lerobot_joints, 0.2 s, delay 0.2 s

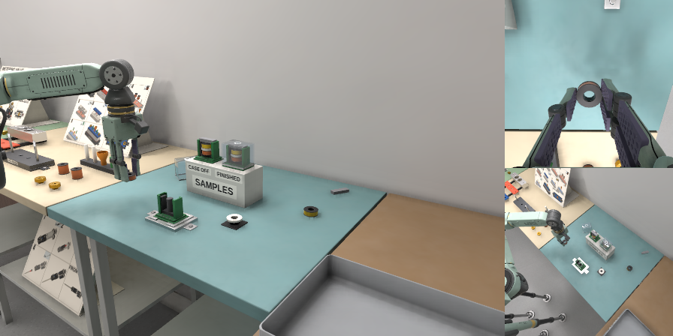R joints -77 98 77 124 76 96 41, 602 92 74, 1 0 -100, -100 0 -1, 33. Torso joints 616. Base. Camera 33 -707 397, 77 55 -32, 58 -81 0
{"j1.pos": -76.9, "j2.pos": 98.3, "j3.pos": 77.0, "j4.pos": 124.3, "j5.pos": 76.2, "j6.pos": 95.8, "j7.pos": 41.0, "grip.pos": 27, "t1.pos": 615.9, "forward.pos": 0.0, "left.pos": 0.0, "turn_left.pos": 0.0}

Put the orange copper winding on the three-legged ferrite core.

{"j1.pos": -65.5, "j2.pos": 103.3, "j3.pos": 73.5, "j4.pos": 127.7, "j5.pos": 69.6, "j6.pos": 94.2, "j7.pos": 25.1, "grip.pos": 0, "t1.pos": 615.9, "forward.pos": 0.0, "left.pos": 0.0, "turn_left.pos": 0.0}
